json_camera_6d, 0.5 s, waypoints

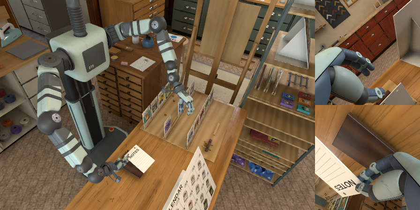R -158 273 1044, 65 -55 53, -15 59 79, 0, tips 13 34 104, 20 43 105, 7 44 105, -8 30 51. L 154 40 1106, 3 94 33, -71 -21 67, 33, tips 12 -17 105, 20 -62 105, 6 -62 105, -9 -33 55. Base. Camera 1048, 4 -71 -71
{"right": {"position": [-0.158, 0.273, 1.044], "rotation": [0.750, 0.589, -0.301, -0.147, 0.592, 0.792], "gripper": 0.000, "thumb": [0.013, 0.034, 0.104], "index": [0.020, 0.043, 0.105], "middle": [0.007, 0.044, 0.105], "ring": [-0.008, 0.030, 0.051]}, "left": {"position": [0.154, 0.040, 1.106], "rotation": [-0.699, 0.256, -0.668, -0.715, -0.210, 0.667], "gripper": 0.033, "thumb": [0.012, -0.017, 0.105], "index": [0.020, -0.062, 0.105], "middle": [0.006, -0.062, 0.105], "ring": [-0.009, -0.033, 0.055]}, "base": [0.000, 0.000, 0.000]}

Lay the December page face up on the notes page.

{"right": {"position": [-0.198, 0.337, 1.042], "rotation": [0.852, 0.418, -0.315, -0.082, 0.701, 0.708], "gripper": 0.000, "thumb": [0.015, 0.052, 0.095], "index": [0.018, 0.035, 0.102], "middle": [0.004, 0.035, 0.100], "ring": [-0.008, 0.030, 0.051]}, "left": {"position": [0.183, 0.082, 1.118], "rotation": [-0.532, 0.359, -0.767, -0.845, -0.274, 0.459], "gripper": 0.033, "thumb": [0.012, -0.017, 0.105], "index": [0.020, -0.062, 0.105], "middle": [0.006, -0.061, 0.105], "ring": [-0.009, -0.033, 0.055]}, "base": [0.000, 0.000, 0.000]}
